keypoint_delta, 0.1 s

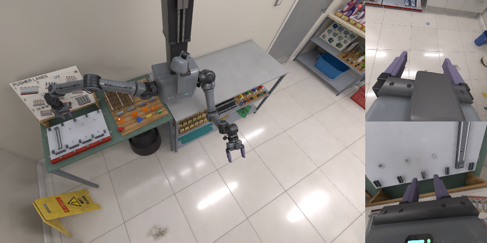R -841 1098 656, -7 100 -3, -87 -7 -49, 39. L 417 1078 337, 26 62 -74, -94 0 -33, 94. Base. Camera 2075, 4 87 50, 100 -4 0

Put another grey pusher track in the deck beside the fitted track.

R502502502501500500501500500 L502500502501500500501500499 B494533500
